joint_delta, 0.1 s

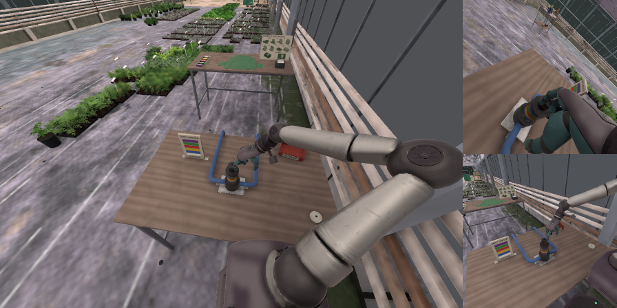R joints 49 50 73 106 -14 48 -71, 451 131 192, 0 0 -100, -5 100 0, 50, tips 15 2 124, 18 91 125, 6 44 74, -10 40 66, -22 39 59. Torso joints 745. Base. Camera 18 159 778, 66 5 -75, 8 -100 0

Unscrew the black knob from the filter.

R453521474434490522503499t500500500i497497500m500500500r500500500l500500499 B500500500
